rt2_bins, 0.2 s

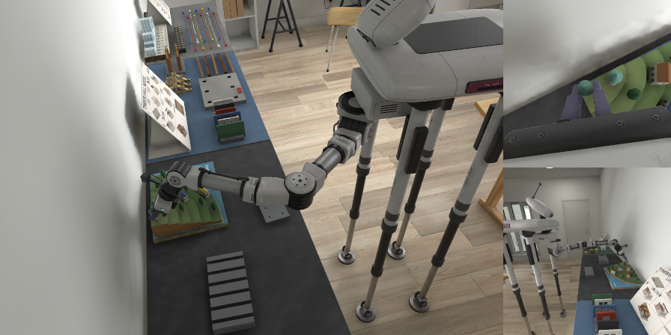R 963 149 124, 57 -8 -82, -14 -99 0, 19. Base. Camera 637 1021 1084, -2 -74 -68, -99 10 -8

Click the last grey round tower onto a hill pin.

0 128 128 127 127 127 128 253 128 128 128
